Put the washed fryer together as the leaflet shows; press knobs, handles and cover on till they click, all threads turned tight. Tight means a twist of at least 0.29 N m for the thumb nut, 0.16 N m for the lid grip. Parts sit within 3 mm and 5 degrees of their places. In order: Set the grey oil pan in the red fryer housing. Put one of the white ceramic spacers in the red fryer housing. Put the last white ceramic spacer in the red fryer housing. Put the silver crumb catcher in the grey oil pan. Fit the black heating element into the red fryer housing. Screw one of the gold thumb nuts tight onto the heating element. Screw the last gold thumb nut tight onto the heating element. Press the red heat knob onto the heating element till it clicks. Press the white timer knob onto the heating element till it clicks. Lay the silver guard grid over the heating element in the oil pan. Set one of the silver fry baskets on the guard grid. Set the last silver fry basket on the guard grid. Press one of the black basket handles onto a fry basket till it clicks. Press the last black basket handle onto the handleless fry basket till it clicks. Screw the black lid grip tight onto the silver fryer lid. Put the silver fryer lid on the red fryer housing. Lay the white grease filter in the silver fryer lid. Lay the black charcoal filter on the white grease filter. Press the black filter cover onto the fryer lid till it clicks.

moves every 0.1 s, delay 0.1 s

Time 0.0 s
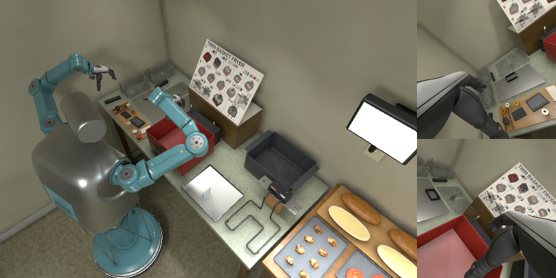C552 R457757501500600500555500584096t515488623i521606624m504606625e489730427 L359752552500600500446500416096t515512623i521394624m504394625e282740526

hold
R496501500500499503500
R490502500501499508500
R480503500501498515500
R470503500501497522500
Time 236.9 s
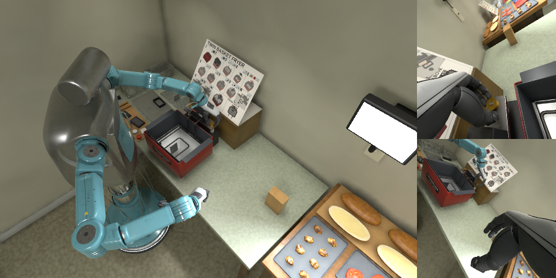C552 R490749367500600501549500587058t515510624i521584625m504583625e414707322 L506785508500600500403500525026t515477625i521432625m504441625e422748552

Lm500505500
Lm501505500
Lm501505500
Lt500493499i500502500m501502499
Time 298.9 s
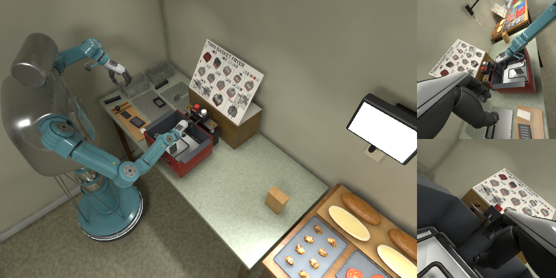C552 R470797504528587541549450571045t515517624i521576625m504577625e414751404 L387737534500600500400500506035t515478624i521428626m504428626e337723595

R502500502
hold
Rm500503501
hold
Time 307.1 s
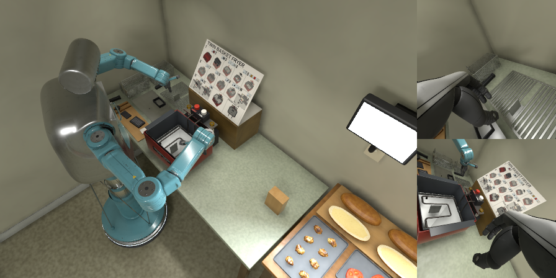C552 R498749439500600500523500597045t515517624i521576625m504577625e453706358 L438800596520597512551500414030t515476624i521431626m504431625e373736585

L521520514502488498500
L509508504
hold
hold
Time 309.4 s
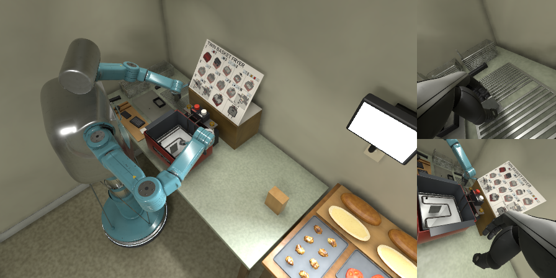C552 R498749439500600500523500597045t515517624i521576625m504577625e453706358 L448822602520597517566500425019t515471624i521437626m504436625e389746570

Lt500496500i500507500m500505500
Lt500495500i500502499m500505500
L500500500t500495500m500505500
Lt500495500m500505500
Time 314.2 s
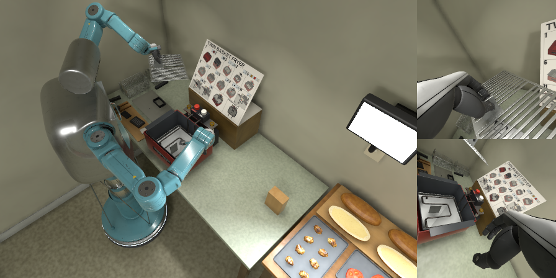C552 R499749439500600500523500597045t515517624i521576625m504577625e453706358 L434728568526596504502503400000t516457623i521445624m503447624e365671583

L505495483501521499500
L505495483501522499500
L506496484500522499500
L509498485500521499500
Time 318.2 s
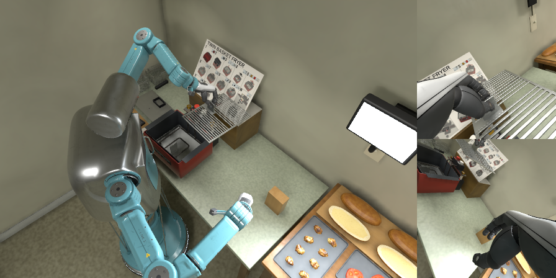C552 R533749358500600500545500589045t515517624i521576625m504577625e469706293 L507728481521596479416507446000t516458623i521445624m503447624e429679540

B510477487
hold
hold
hold
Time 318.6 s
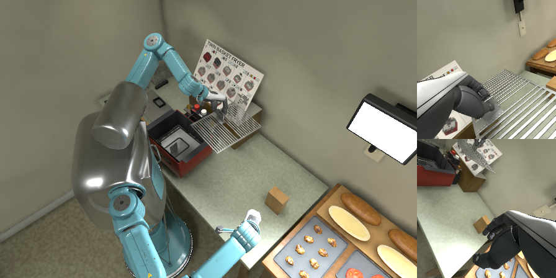C552 R537750346500600500548500588045t515517624i521576625m504577625e471706281 L515728470520596479414507449000t516458623i521445624m503447624e442679528

hold
hold
hold
hold
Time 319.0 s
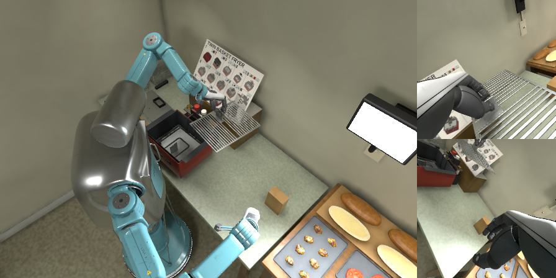C552 R536749347500600500548500588045t515517624i521576625m504577625e471706282 L514728471520596479414507449000t516458623i521445624m503447624e441679529

hold
hold
Lt501458471i498532479
L499501498500501500500
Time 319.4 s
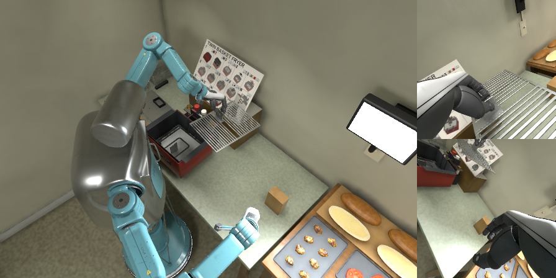C552 R536749347500600500548500588045t515517624i521576625m504577625e471706282 L514728471520596479414507449000t516458623i521445624m503447624e441679529

L499504495500503500500
L499509490500506499500
L499514485499509499500
L498520480499513499500
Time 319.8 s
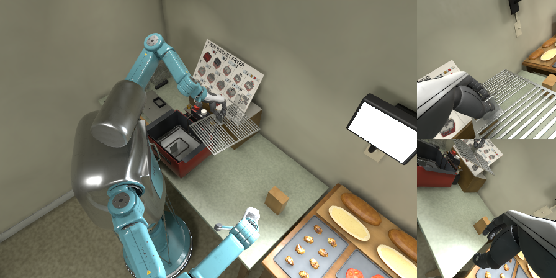C552 R536749347500600500548500588045t515517624i521576625m504577625e471706281 L514731468519596478411507454000t515458623i521445624m503447624e442680529

L497525476500516499500
L496530471500519499500
L497533468499520499500e517514495
L497535467499520499500e519515494
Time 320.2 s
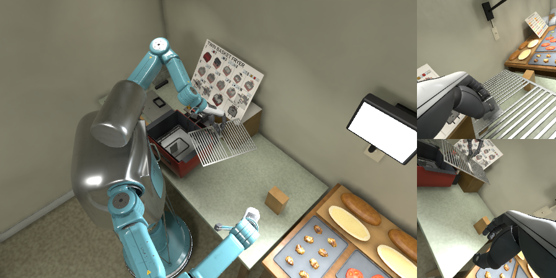C552 R536749347500600500548500588045t515517624i521576625m504577625e471706281 L512743457514595474403508477000t515458623i521445624m503447624e447685528

L497536467499521499500e520518493
L497536467498521499500e521520490
L497536468498521499500
L498535467499521498500
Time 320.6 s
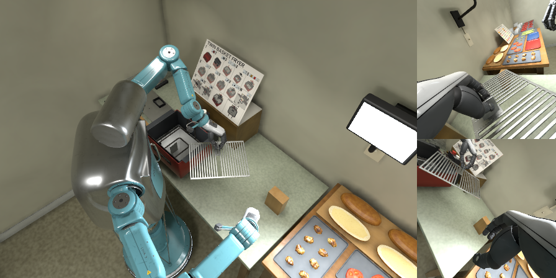C552 R536749347500600500548500588045t515517624i521576625m504577625e471706281 L511759443506595469401509507000t515458623i521445624m503447624e456692525

L500536467499521498500
L504537468498521499500
L510539473498521500500e524518476
L519542489499520499500e521508477
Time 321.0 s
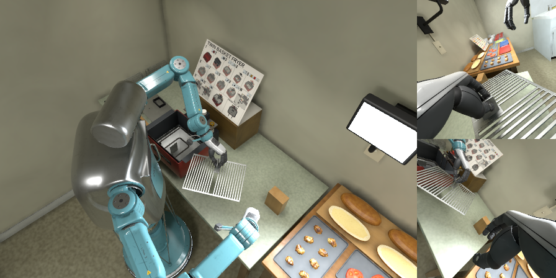C552 R536749347500600500548500588045t515517624i521576625m504577625e471706281 L511775429498594467408511538000t515458623i521445624m503447624e466702518

L526544505499520499500e519503476
L529545517498519499500
L528543520498519499500
L524540519499518499500
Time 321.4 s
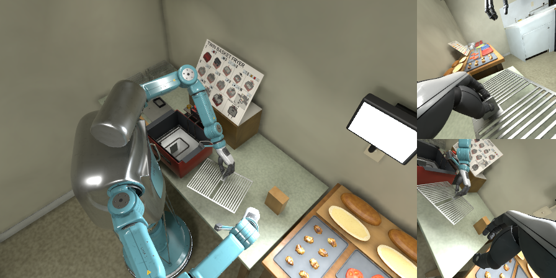C552 R536749347500600500548500588045t515517624i521576625m504577625e471706281 L521794431489594468423512562000t515458623i521445624m503447625e475705507

L521534516499516499500e514526473
L517529513499512500500e507534483
L513523512499509500500e503532487
L509515508499506500500e501523490
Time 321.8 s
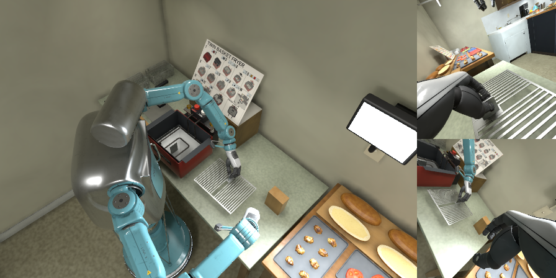C552 R536749347500600500548500588045t515517624i521576625m504577625e471706281 L529809438482594470438513578000t515458623i521445624m503447625e481714495

L505508504500504500500e500514494
L502503502
L501500501
hold
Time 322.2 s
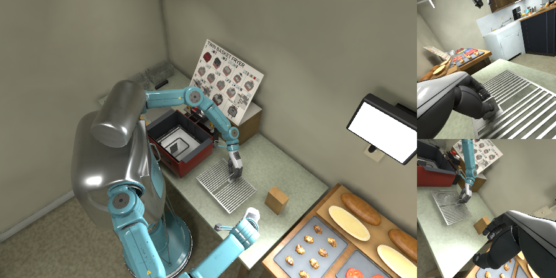C552 R536749347500600500548500588045t515517624i521576625m504577625e471706281 L531812439481594471443513581000t515458623i521445624m503447625e481722492

Lt501458472m502518490
hold
L499499500500496502500
L499500499500492502500m500517491e497500509
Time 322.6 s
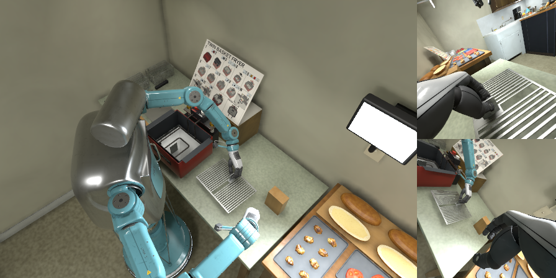C552 R536749347500600500548500588045t515517624i521576625m504577625e471706281 L531812439481594471442513580000t515458623i521446624m505446625e481722492

L499506499500493501500
L499512500500497501500e495515504
L500517500e495521499
L500518501e495521497
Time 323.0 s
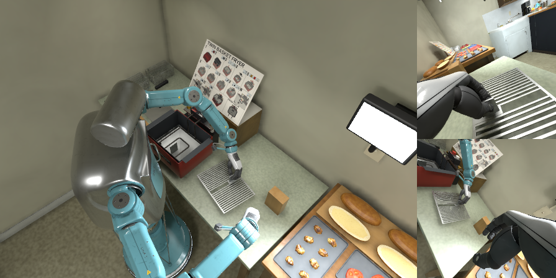C552 R536749347500600500548500588045t515517624i521576625m504577625e471706281 L530816439482594470436512576000t513458623i521447624m507445626e480724495

L500515500e496518496
L500510500t510460474i498527481m498520487
L500505500t518463477i498523484m498524486
Lt525470480i500503500m498521488
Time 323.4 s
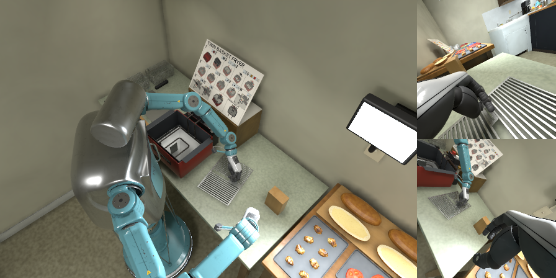C552 R536749347500600500548500588045t515517624i521576625m504577625e471706281 L530822439481594470436512576000t495442613i519472608m507446625e478732493

Lt525473482i500497505
hold
L500500500t524473483i500499501m499520489
L500500500t520483492i501492505m499513493
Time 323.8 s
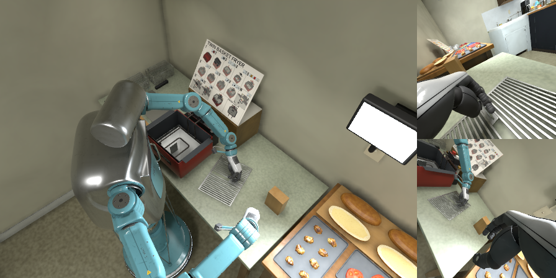C552 R536749347500600500548500588045t515517624i521576625m504577625e471706281 L530822439481594470436511576000t495442613i519470612m506446625e478732493

Lt517507505i502476511m498498498
Lt518530511i502465512m499487500
Lt519536511i503470508m499485499
Lt519533507i500482503m499487499
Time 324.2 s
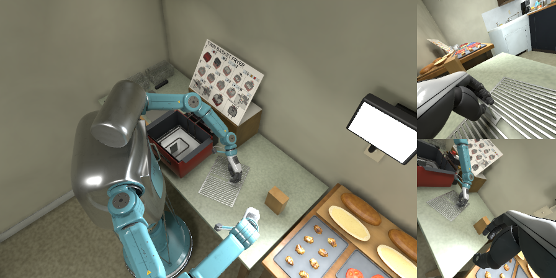C552 R536749347500600500548500588045t515517624i521576625m504577625e471706281 L531822439481594470436512576003t501458620i521443624m506436626e478732493

Lt518522502m498492499
Lt514513500
Lt501498500m499501500
L500498500t495492500m500504500
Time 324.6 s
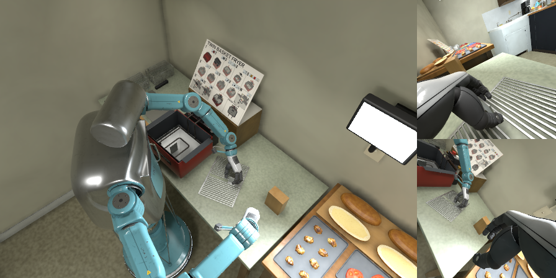C552 R536749347500600500548500588045t515517624i521576625m504577625e471706281 L530822439481593470436512576042t522486624i522431625m504426625e478732493

L500494500t493491500
L500485501t496494500e499489510
L500476501e500481514
L500466501e501471515
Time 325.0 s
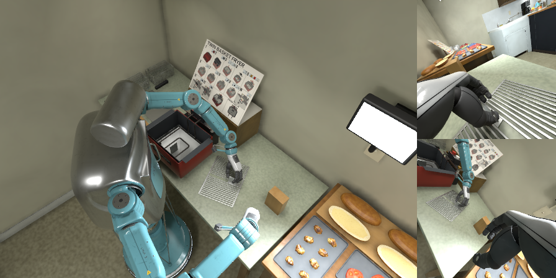C552 R536749347500600500548500588045t515517624i521576625m504577625e471706281 L530817439481593470436512576031t515476624i521431625m504430625e478730495

L500461500
L500458500
L500461500
L500475500
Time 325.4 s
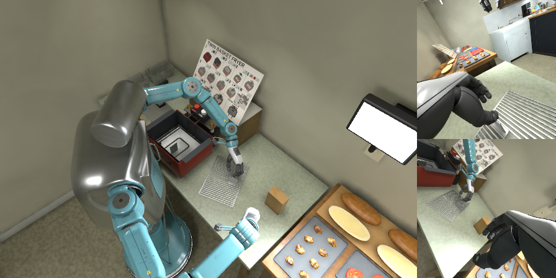C552 R536749347500600500548500588045t515517624i521576625m504577625e471706281 L530801439482594470436512576030t515476624i521431625m504430625e478716500

hold
hold
hold
hold
L500502500502498499500
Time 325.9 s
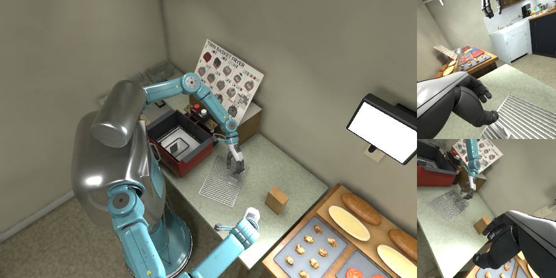C552 R536749347500600500548500588045t515517624i521576625m504577625e471706281 L530797439481593470436512576030t515475624i521431625m504430625e478711502

L500504501505494497500
L500508501508488496500
L500512502511484495500
L499515502513482495500
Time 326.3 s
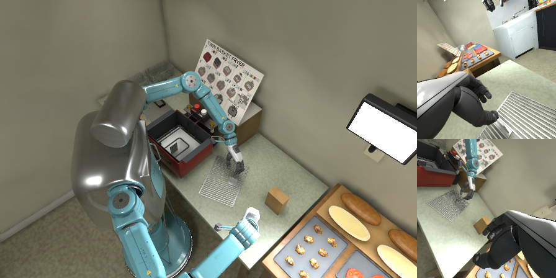C552 R536749347500600500548500588045t515517624i521576625m504577625e471706281 L531799440487596474429509570030t515475624i521431625m504430625e478708502

L499516502514481495500
L500516503515480496500e512488471
L501515503514481497500e511496472
L501509502510488498500e506499483
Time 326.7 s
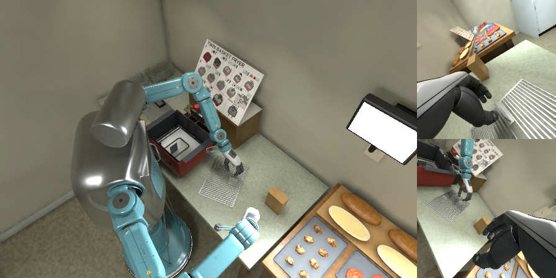C552 R536749347500600500548500588045t515517624i521576625m504577625e471706281 L531806441499600492413503549030t515475624i521431625m504430625e482703493

L500504501
hold
hold
hold
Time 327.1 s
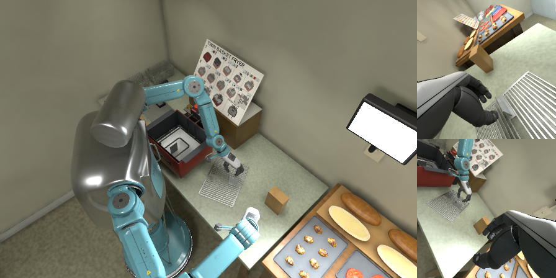C552 R536749347500600500548500588045t515517624i521576625m504577625e471706281 L531808442501600500408500540030t515475624i521431625m504430625e483703489

hold
L500505500
L500512501499500501500
L500521501e498525507
L500526500e496533509
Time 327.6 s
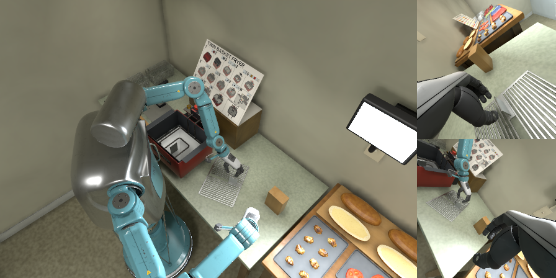C552 R536749347500600500548500588045t515517624i521576625m504577625e471706281 L531810442500600500408500540030t515475624i521431625m504430625e483706489

L500526500e495534508
L498524501e495529506
L495524503i500494502e497522502
Li500491504
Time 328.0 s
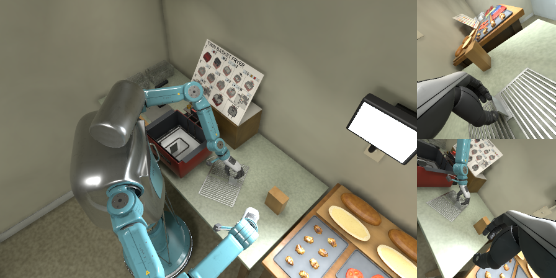C552 R536749347500600500548500588045t515517624i521576625m504577625e471706281 L533816441502600498408503540026t515476624i521438622m504430625e482716493

Lt501496499i500493504m500501500
Lt501489498i500497503m500503500
L493521504t502484496i500500502m500505499
L493515504t502488497e499506499
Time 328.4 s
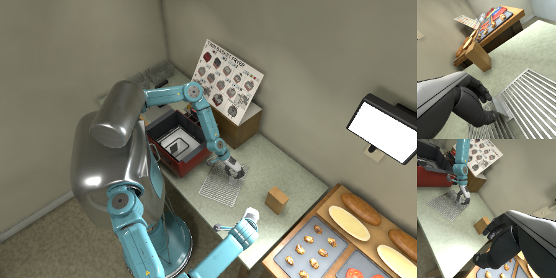C552 R536749347500600500548500588045t515517624i521576625m504577625e471706281 L533816441503600497408504540023t514473624i521439621m504431625e481717494

L492505504t501498500i500498503m500501500e498501503
L492488504t500505502i500497503e497491509
L495474503t500507502i500498501m500498500e496483512
L499474500t499511502i500494501m500496501e497484509
